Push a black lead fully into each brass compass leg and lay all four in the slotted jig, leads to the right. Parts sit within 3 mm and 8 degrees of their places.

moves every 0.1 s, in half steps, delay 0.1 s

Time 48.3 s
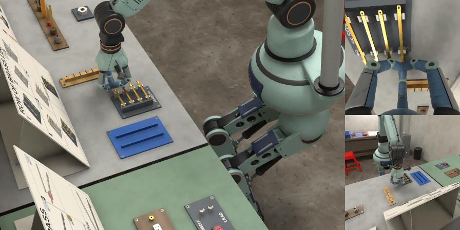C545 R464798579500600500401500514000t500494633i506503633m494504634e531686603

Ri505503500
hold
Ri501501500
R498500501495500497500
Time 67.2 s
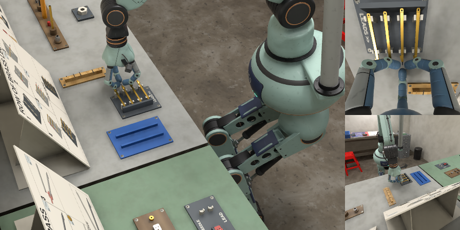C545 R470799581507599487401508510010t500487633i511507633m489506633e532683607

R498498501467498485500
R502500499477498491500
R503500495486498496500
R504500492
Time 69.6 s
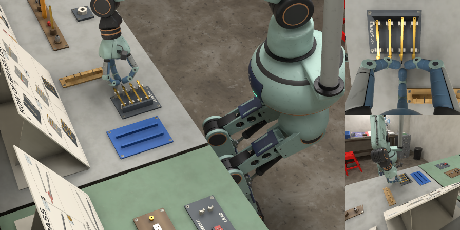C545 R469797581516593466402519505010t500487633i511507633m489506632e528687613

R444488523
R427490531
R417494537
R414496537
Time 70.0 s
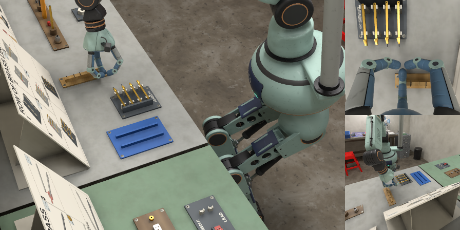C545 R455794587516593466402519505010t500487633i511507633m489507632e522693615

R421502533
R433506529
R451512519
R469514512
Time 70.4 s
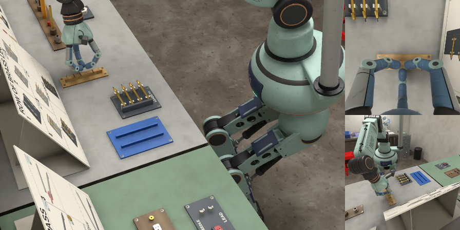C545 R440794594517593466402519504010t500487633i511507633m489507632e513709618

R485514507
R496510501
hold
hold
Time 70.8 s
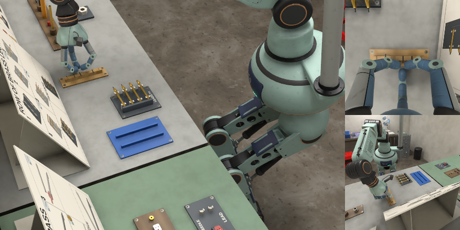C545 R437797595516593466402519505010t500487633i511507633m489507632e510715619

R500500500
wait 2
R500504500
R499506498
R500508497
R500510497
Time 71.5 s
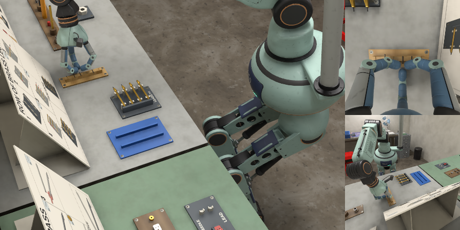C545 R437798595516593466402519505010t500487633i511507633m489507632e510715619

R502508499
R500506500
hold
hold
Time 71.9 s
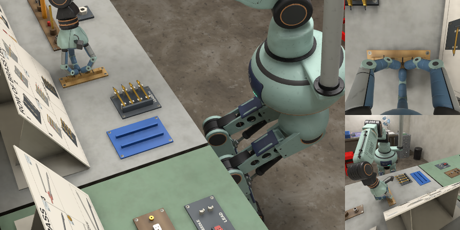C545 R437799594516593466402519505010t500487633i511507633m489507632e509716619

Rt500505500i496497500m504497500
hold
Rt500505500i496497500
Rt500505500i496498500m504498500
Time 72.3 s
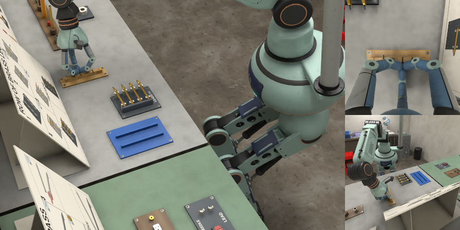C545 R437800594516593466402519505002t500492633i508504632m492504633e509716619

Rt500501500i499500500m501500500
Rt500503498i496498497m504497497
Rt500504497i495497496m506496495
Ri495497497m506496496
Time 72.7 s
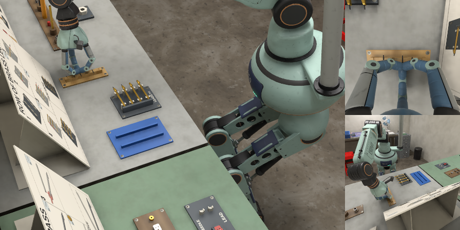C545 R437800594516593466402519505000t500493633i506503632m493504633e509716619

hold
hold
R498500501
R497500503
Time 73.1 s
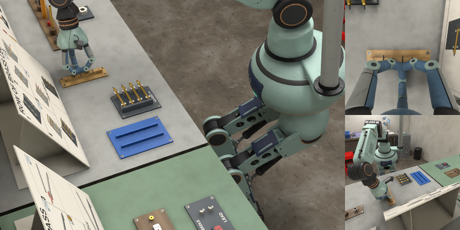C545 R437800594516593466402519505000t500494633i506503632m493504633e509716619

R498500504
hold
R500498503
hold
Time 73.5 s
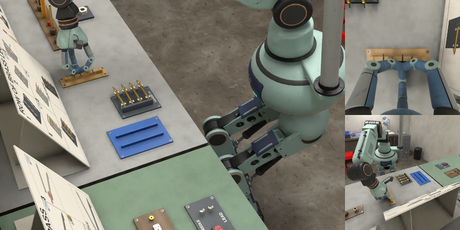C545 R436800595516593466402519505000t500494633i506503632m493504633e509716619

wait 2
Rt500502498i497498498m504498497
Ri497499498
hold
Ri497499498
Rt500502498
R500498500t500500499i499500499m502499498
R499494498t500496500i503502500m498501499
R495490497t500493500i505504500m496502499
R492488494m496502500
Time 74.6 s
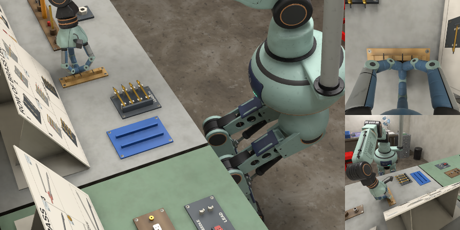C545 R436799595516593466402519505001t500492633i507504632m493504633e509716619

R487492490
R483496485t500499500
R484498487i501500500
R491500492t500501500i500499500
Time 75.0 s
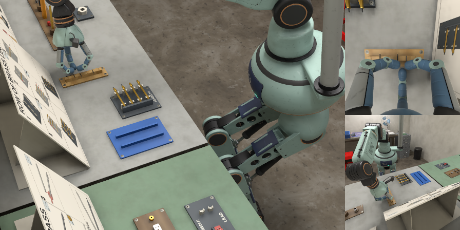C545 R433797593516593466402519505011t500486633i511508632m489506633e508720618

hold
R499500498
hold
hold
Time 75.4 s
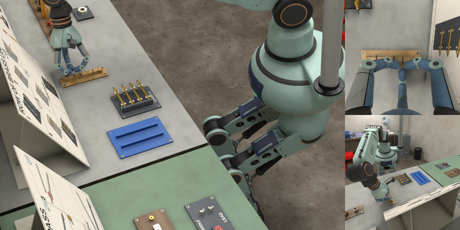C545 R432797592516593466402519505010t500487633i511507632m489506633e507723618

hold
R500502500
R500506500
R500510500
R500512500
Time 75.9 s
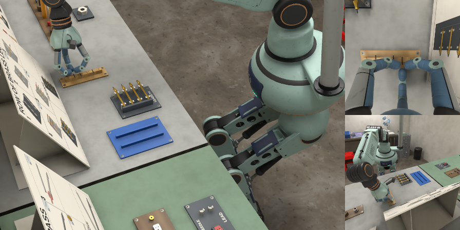C545 R432798592516593466402519505010t500487633i511507632m489506633e507723618

R500508500
R500504500
R500502500
hold
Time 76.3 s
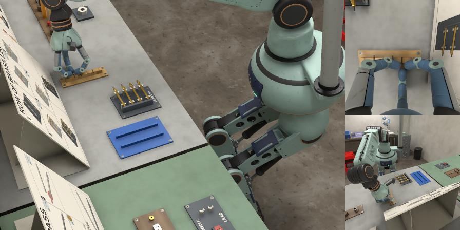C545 R432799592516593466402519505010t500487633i511507632m489506633e507724618

hold
hold
R500502500
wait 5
Rt500505500i496498500m504497500
hold
Ri496498500m505497500
Rt500504500i496497500m505498499
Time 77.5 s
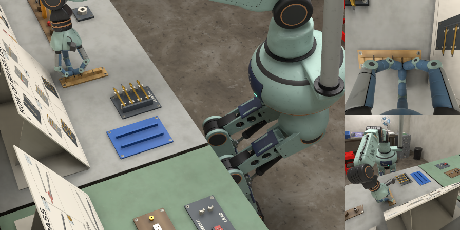C545 R432800592516593466402519505002t500491632i508505632m492504633e507724618

Rt500504500i496497500
Rt500500499i500499500m502499499
Rt500503498i496498497m505497496
Rt500504497i495497496m507496495
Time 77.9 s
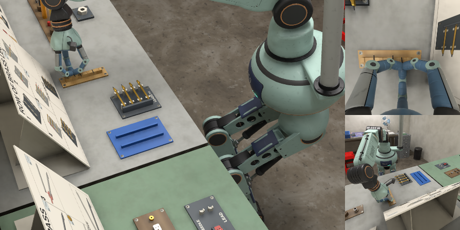C545 R432799592516593466402519505000t500492633i507504633m493504634e507724618

hold
hold
R500500500t500508495i490494493m511494492
R502498499t500512491i484491486m516490485
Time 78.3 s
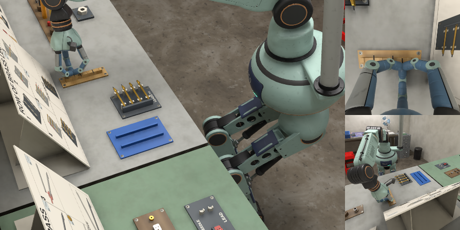C545 R432799592516593466402519505000t500493633i507504633m494503633e507724618

R502490499t500515488i480489481m520488480
R503484500
R511480501504500502500t500513490i483492484m518489483
R524480498507500502500i482491484m519489483
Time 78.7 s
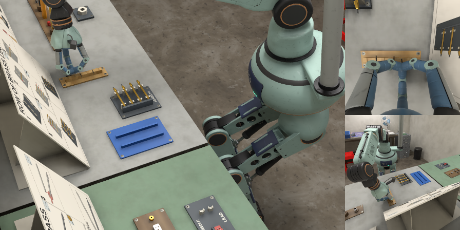C545 R433797592516593466402519505000t500494632i506502632m495503632e507722618

R542482497509500505500t500514489i482491483m519489482
R558490499515500509500m520489481
R573494498519500508500i481491482
R581498496520500509500
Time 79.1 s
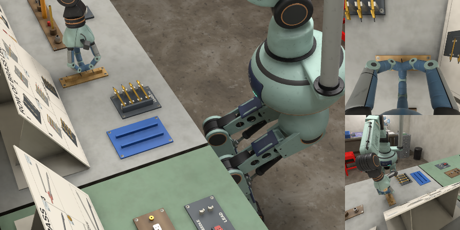C545 R443794592511596475401513506000t500494632i506502632m495503632e515705616

R586500497520500509500m520488481
R586500497522500508500
R579502495522500508500
R572506493519500508500
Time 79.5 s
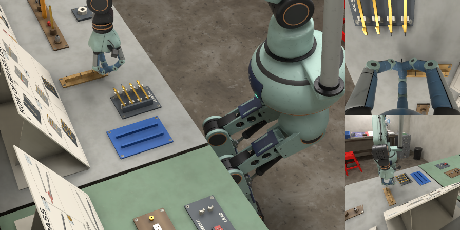C545 R461795592504599490400505508000t500494632i505502632m495503632e528686612

R558510492514498504500
R542512489510498502500
R526514487
R513512487
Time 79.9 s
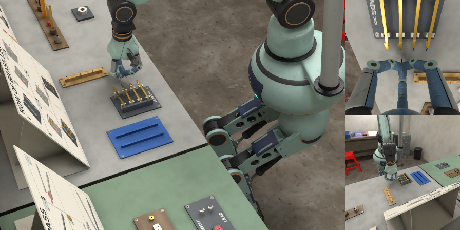C545 R473797590500600500400500508000t500494632i506502632m495503632e536679609

R505508491
hold
R502500499
hold
hold
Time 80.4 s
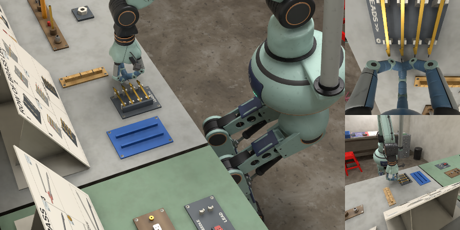C545 R474798588500600500400500508000t500494632i506502632m495503632e536679608

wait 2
R502502499500508500500
R502502499501516502500
R500502497500518500500
R500500497500516500500
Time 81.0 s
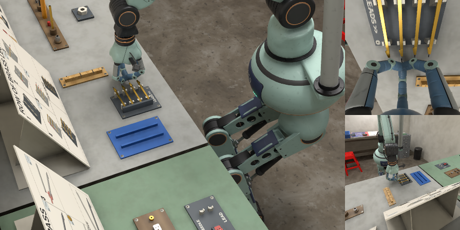C545 R474799588500600500401500514000t500494632i506502632m495503632e536679607

hold
hold
hold
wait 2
R503500500
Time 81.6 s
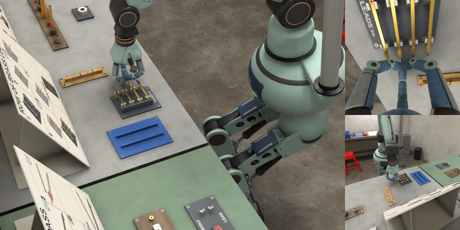C545 R474799588500600500402500521000t500494632i506502632m495503632e536679607

R504500499
R505500496
R502500496
R501500494
